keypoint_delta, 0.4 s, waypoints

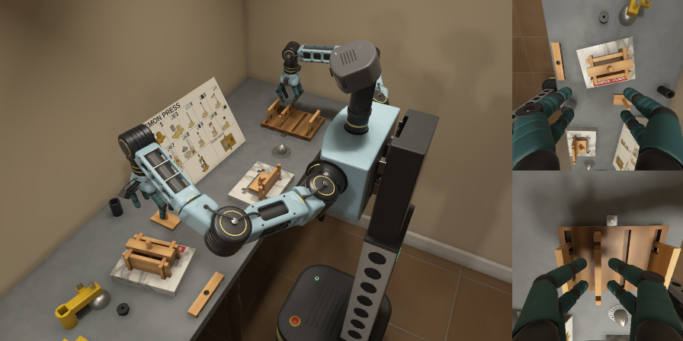R 132 1001 1580, 0 100 0, 87 0 -49, 28, tips 19 -22 131, 19 22 131, -19 22 131, -19 -22 131. L -291 830 783, 0 100 0, -87 0 49, 70, tips 19 43 131, 19 -43 131, -19 -43 131, -19 43 131. Base. Camera 1113, -1 67 74, 100 1 0

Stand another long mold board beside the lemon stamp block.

R499550500501499499501499499i500500500m500500500r500500500 L500500500504500498496500502t500500500m500500500r500500500 B500500500
